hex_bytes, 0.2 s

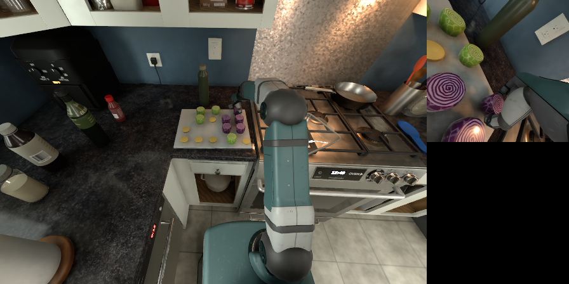R 142 586 737, 20 98 7, -31 0 95, 27, tips 15 17 124, 15 75 125, 6 44 67. Base. Head 0 50. Camera 1539, 0 77 64, 100 0 0

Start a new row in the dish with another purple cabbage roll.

7BB7FD6B7800800800DF78008008008077EC8098008017E1800800800800800
